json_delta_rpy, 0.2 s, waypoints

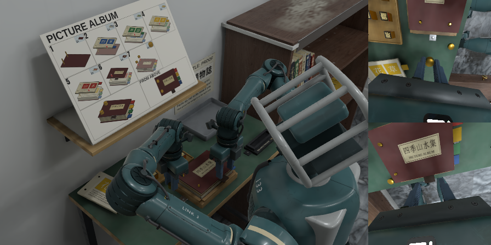R 295 -113 96, -1 0 -100, -17 -98 0, 46. L 401 38 106, 0 0 -100, -94 33 0, 21. Base. Camera -76 708 970, 43 -67 -61, -84 -54 0

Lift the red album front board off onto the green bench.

{"right": {"position": {"x": 0.0, "y": 0.0, "z": -13.0}}, "left": {"position": {"x": 0.0, "y": 0.1, "z": 0.0}, "grip": 0.00}, "base": {"forward": -0.2, "left": -0.2, "turn_left": 0.0}}
